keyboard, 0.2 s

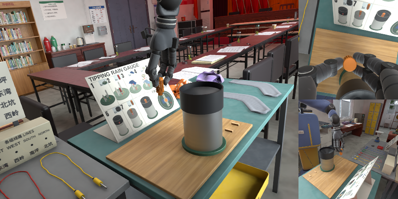R 10 199 722, -21 97 16, 59 0 81, 17, tips 0 -20 176, 15 19 178, -15 20 178. Camera 456, -4 35 94, 99 12 0

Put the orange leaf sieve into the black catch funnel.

> d30 r32 s11 e1 x14
